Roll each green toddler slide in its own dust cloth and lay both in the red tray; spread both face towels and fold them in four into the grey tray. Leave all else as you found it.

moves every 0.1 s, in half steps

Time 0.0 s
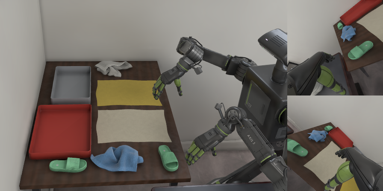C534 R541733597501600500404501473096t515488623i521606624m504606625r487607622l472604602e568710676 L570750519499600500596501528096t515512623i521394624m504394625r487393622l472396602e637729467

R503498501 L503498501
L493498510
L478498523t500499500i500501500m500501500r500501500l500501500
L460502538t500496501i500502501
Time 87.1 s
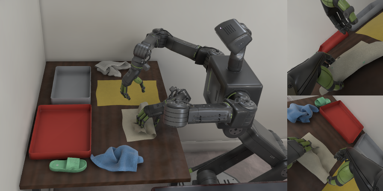C534 R504753626537593507412537472064t515508624i521587625m504587625r488587622l472589609e533711702 L518773597471596497595529510058t515496624i521422626m504423625r487430622l472428609e543709530

R530462517498494529500
R530466513498496525500t500497500i500502500m500502500r500502500l500503499
R524474509498498519500
R516482506499498512500
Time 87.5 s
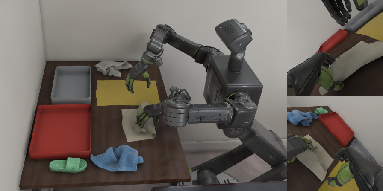C534 R509746630517598505407518468070t515505624i521589625m504589625r487590622l473591609e538708709 L518773597471596497595529510058t515496624i521422626m504423625r487430622l472428609e543709530

hold
hold
hold
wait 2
R503498497
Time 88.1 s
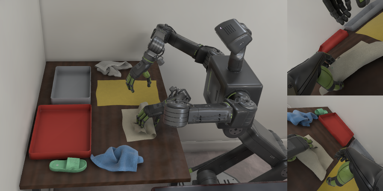C534 R510745630517598506407517468070t515504624i521589625m504589625r487590622l473591608e538708709 L518773597471596497595529510058t515496624i521422626m504423625r487430622l472428609e543709530

hold
hold
hold
R504496498501500502500 L502496499500500496500
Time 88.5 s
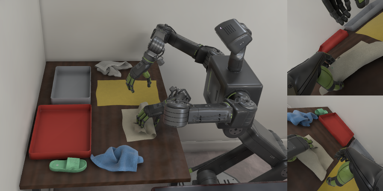C534 R510745630517598506407517468070t515504624i521589625m504589625r487590622l473591608e538708709 L518773597471596497595529510058t515496624i521422626m504423625r487430622l472428609e543709530

R506496499499500503500 L499496498501500488500
R506496499498498505500 L497494499501500482500
R506494499498498505500 L496492500503500479500
R507494501498500505500 L495492498504500476500
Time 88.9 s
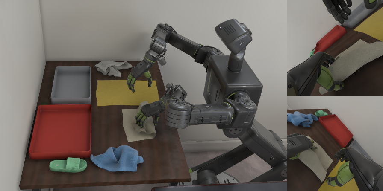C534 R511745630513599505407514467070t515504624i521589625m504589625r487590622l473591608e539708710 L517773597485599498598515511058t515496624i521422626m504423625r487430622l472428609e544708527

R509494500499500507500 L495492498504500474500
R508494498499498507500 L497492499503500477500e508490488
R506494499496498506500 L497492499503500477500e507490490
R507496501496500506500 L497494499504500476500e506494493
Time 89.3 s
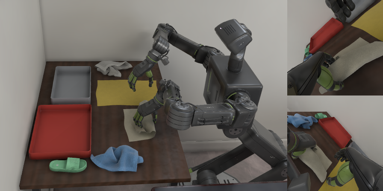C534 R512744630509600503407509466070t515504624i521589625m504589625r487590622l473591608e540708712 L517772597502600500599498511058t515496624i521422626m504423625r487430622l472428609e546706524

R507496501498500505500 L496494500504500476500
R509496500498500505500 L495494498504500474500
R506496499499500507500 L497494497504500474500
R506496499498498505500 L497496499504500476500
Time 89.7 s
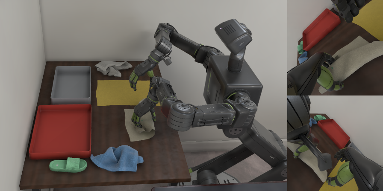C534 R513744630504600502406504466070t515504624i521589625m504589625r487590622l473592608e541708713 L516771597523597503597477511058t515496624i521422626m504423625r487430622l472428609e546707523

R508496498498498505500 L497496499503500477500
R506496499 L496496500503500477500
R506496499500500504500 L496496500503500477500
R506496499498500505500 L497496499503500477500
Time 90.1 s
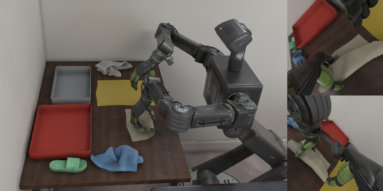C534 R514743630500600500406500465070t515504624i521589625m504589625r487590622l473592608e541708714 L516770597540591505591459510058t515496624i521422626m504423625r487430622l472428609e545709524

R506496499498500505500 L497496499504500474500
R506498499498498505500 L497498497504500474500
R506498499 L497498497503500477500
R508496498497500503500 L497498499503500477500
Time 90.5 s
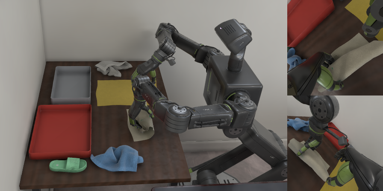C534 R514743630497600499407497464070t515504624i521589625m504589625r487590622l473592608e542708715 L516770597557582506581442509058t515495624i521422626m504423625r487430622l472428609e544712526

R508496498498500505500 L497498499503500477500
R506498499498500505500 L499498498504500474500
R504498498498500505500 L499500498504500474500
R505498497 L497500499503500477500
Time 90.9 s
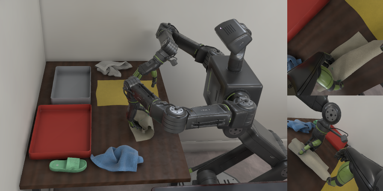C534 R515743630493600497407493464070t515504624i521589625m504589625r487590622l473592608e543709716 L515770597572569508569428508058t515495624i521422626m504423625r487430622l472428609e542715530

R506498499500498504500 L500500500503500477500
R506498499498500505500 L499500498503500477500
R505498497498500505500 L499500498503500477500
R505498497498500505500 L499500498504500474500e491514528
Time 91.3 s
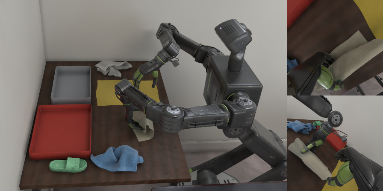C534 R516743629489599496407489464070t515504624i521589625m504589625r487590622l473592608e543709716 L515769597583554509554416506058t515495624i521422626m504423625r487430622l472428609e540719535

R505498497498500505500 L500500500504500474500
L500500500503500477500
R505498497499500503500 L502502499503502477500
R505498497498500505500 L501502497503502477500
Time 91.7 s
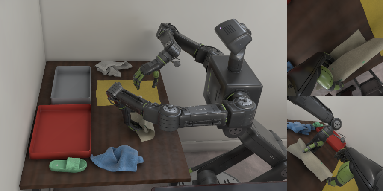C534 R516743629487599495408486464070t515504624i521589625m504589625r487590622l473592608e543709717 L515769597592537510537407504058t515495624i521422626m504423625r487430622l472428609e538722542

R504498498498500505500 L501502497503500477500
R504498498 L502500499502500481500
R504498498499500503500 L502500499502500486500
hold
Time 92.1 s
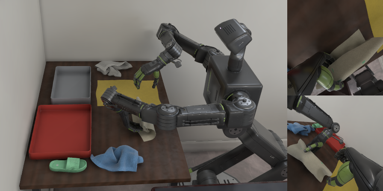C534 R516743629484599494408483464070t515504624i521589625m504589625r487590622l473592608e544710717 L515770597596525511524403502058t515495624i521422626m504423625r487430622l472428609e537726548

hold
hold
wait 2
L501498497
L500498496
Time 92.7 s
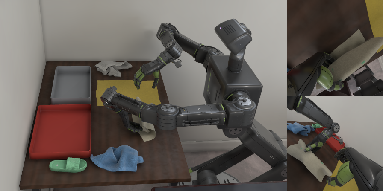C534 R516743629484599494408483464070t515504624i521589625m504589625r487590622l473592608e544710717 L515770597596525511525403503058t515495624i521422626m504423625r487430622l472428609e537726548

hold
L504498498
hold
hold
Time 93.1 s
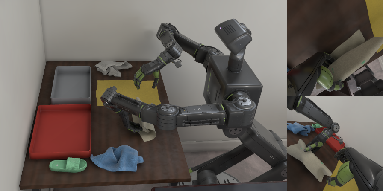C534 R516743629484599494408483464070t515504624i521589625m504589625r487590622l473592608e544710717 L515770597596525510525403503058t515495624i521422626m504423625r487430622l472428609e537726548

R500500487501502502500
R500504476499504503500
R499510465498506505500
R499514459498508505500
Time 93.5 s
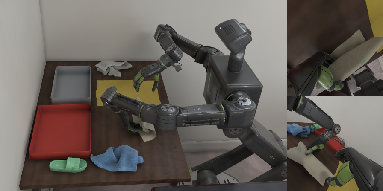C534 R516745624481598494407480468070t515504624i521589625m504589625r487590622l473592608e540710712 L515770597596525510525403503058t515495624i521422626m504423625r487430622l472428609e537726548

R499518459498508505500e470496454
R499520465498508505500
R500522471498508505500
R501526478500508504500t500501500i500499500m500499500r500499500l500499500
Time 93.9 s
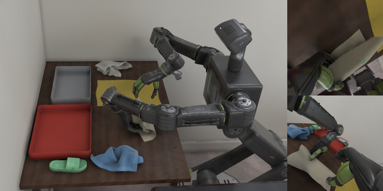C534 R515749617478597493406477473070t515504624i521589625m504589625r487590622l473592608e534710703 L515770597596525510525403502058t515495624i521422626m504423625r487430622l472428609e537726548

R501534482500508504500
R500538485499506503500t500502500i500498500r500498500l500498500
R500538487499506503500t500507500i500496500m500499500r500498500
R500534491499506503500t500504500i500496500m500496500r500496500l499500499
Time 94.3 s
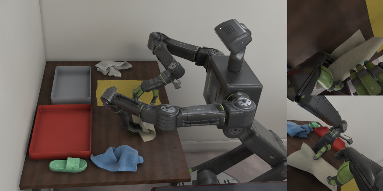C534 R514758614475597494406475479063t515509624i521586625m504588625r488587622l474585610e531714696 L515770597596525510525403502058t515495624i521422626m504423625r487430622l472428609e537726548

R500528496t500505500i500496500m500498500l499501499
R499524498i500496500m500496500r500496500l499501499
R500520500t500504500i500498500m500499500r500497500l499500499
R500516500t500509500i500495500m500497500r500496500l499500498
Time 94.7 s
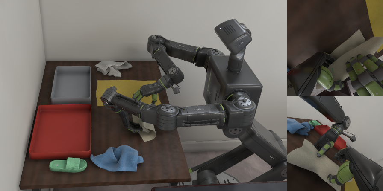C534 R514764614475597495406474480056t515513624i521582625m504584625r488583622l473582611e530718695 L515770597596525510525403502058t515495624i521422626m504423625r487430622l472428609e537726548

R500510500t500502500i500499500m500499500
R500506500t500507500i500495500m500497500r500494500l499496498
Rt500497500i500501500m500497500r500499500l500501499
Ri500501500r500501500
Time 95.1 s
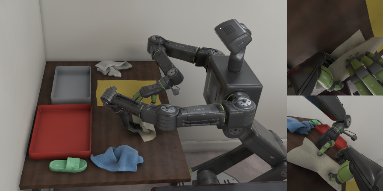C534 R514765614475597495406474480049t515517624i521579625m504581625r488579622l472581609e530719695 L515770597596525510525403502058t515495624i521422626m504423625r487430622l472428609e537726548

hold
Rl500501500
Rt500505500i500495500m500495500r500495500l500494500
Rt500505500
Rt500505500i500495500m500495500r500495500l500494500
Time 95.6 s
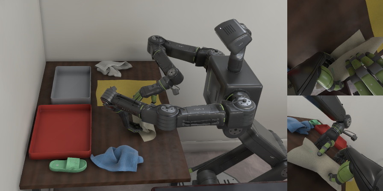C534 R514765614475597495406474480044t515517624i521576625m504577625r488577622l473578609e530719695 L515770597596525510525403502058t515495624i521422626m504423625r487430622l472428609e537726548

Rt500504500i500496500m500495500r500495500l500494500
Rt500504500i500496500m500495500r500495500l500494500
Ri500496500m500495500r500495500l500495500
Rt500504500i500496500m500495500r500495500l500495500
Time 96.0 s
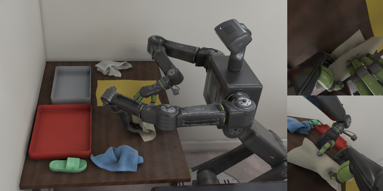C534 R514765614475597495406474480036t515521624i521572625m504571625r488571622l473572609e530719695 L515770597596525510525403502058t515495624i521422626m504423625r487430622l472428609e537726548

Rt500504500i500496500m500495500r500495500l500495500
Rt500504500i500496500m500495500r500495500l500495500
Rt500504500i500496500m500495500r500495500l500495500
Rt500504500i500496500m500495500r500495500l500495500
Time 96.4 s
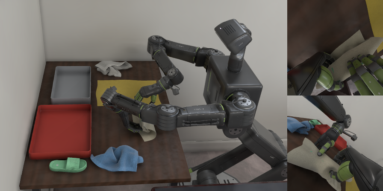C534 R514765614475597495406474480025t515526624i521566625m504565625r488564622l472565609e530719695 L515770597596525510525403502058t515495624i521422626m504423625r487430622l472428609e537726548

Rt500505500i500496500m500495500r500495500l500495500
Rt500505500i500496500m500495500r500495500l500495500
Rt500505500i500496500m500494500r500495500l500495500
Rt500504499i500495500m500493499r500494500l500495500
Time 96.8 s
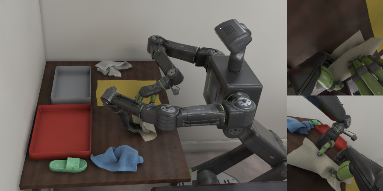C534 R514765614475597495406474480020t515528625i521563625m504562626r487560622l472559609e530719696 L515770597596525510525403503058t516495624i521422626m504423625r487430622l472428609e537726548

Rt499503499i500494500m500492499r500494499l500495500
Ri500494500m500492499r500493499l500495500
Ri500493499m500492498r500493499l500495500
Rt499506499i500492499m500491498r500494499l501495500
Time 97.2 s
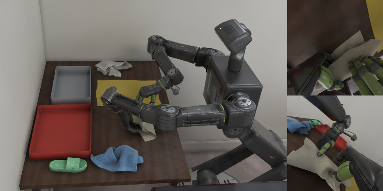C534 R514765614475597495406474480020t516523626i521559626m504556627r487553622l472552609e530719696 L515770597596525510525403503057t516495624i521421626m504423625r487431622l472428609e537726548

Ri500492499m500497498r501494499
Rt499510498i500495498m501496498l500499500
Rt499518496i500492497m501494497
Rt500525494i499489496m501493497
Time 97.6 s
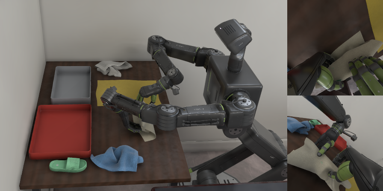C534 R514765614475597495406474480019t517522626i521557626m504554626r487550623l472549609e530719696 L515770597596525510525403503057t516495624i520421626m504424625r487431622l472428609e537726548

Rt500528493i499487496m500492497
Ri499487495
hold
Rt500528492i499486495m501491496
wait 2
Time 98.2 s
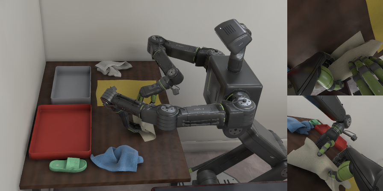C534 R514765614475597495406474480019t517522626i521557627m504554627r487551623l472549609e530719696 L515770597596525510525403503057t516495624i520421626m504423625r487431622l472428609e537726548

L502496499t500487500i500509499m500503500r500499500l501499500
L502494499t500491500i500503500m500498500r500493500l501495501
L502492499t499496500i501496500m500493500r500487500l500488501
L503490501t499500500i501492500m500490500r500486500l500486500
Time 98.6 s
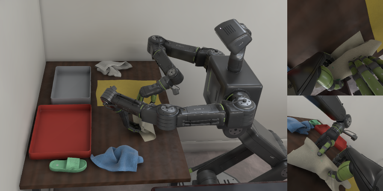C534 R514765614475597495406474480018t518522626i521557627m504554627r487550623l472549609e530719696 L515769597596525510525403503060t515492624i521417626m504418625r487421622l472418610e537726548

L502490499t499503500i501492499m500490500r500487500l501490499
L502492499i500493499l500493498
L502492499499500503500t500504500i500495500m500495500r500493500l500494498
L499490498500500504500t500505500i500496500m500496500r500494500l500494498
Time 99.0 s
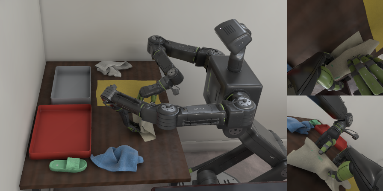C534 R514765614475597495406474480018t518522626i521557627m504554627r487550623l472549609e530719695 L515767597596526510526403503073t515497624i521408625m504409625r487409622l473409608e537725548

L494490496500500509500i500497500m500496500r500495500
L489490496498500514500t500506500i500496500m500495500r500495500l500495498
L482490495499500516500
L480490494499500518500t500504500i500496500m500496500r500496500l500496498
